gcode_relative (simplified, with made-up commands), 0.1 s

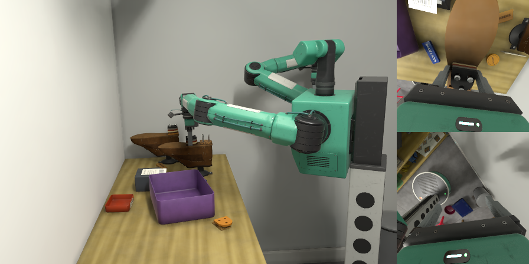R 171 -552 1141, 0 0 -100, 0 -100 0, 110. L 703 -80 959, 0 0 -100, 48 -88 0, 63. Base. Camera -156 1554 1469, 43 -87 -24, -90 -44 -4

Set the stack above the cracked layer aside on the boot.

T2 G91 G1 X0.0 Y0.0 Z0.0 A0.0 B0.0 C0.0 S70.1
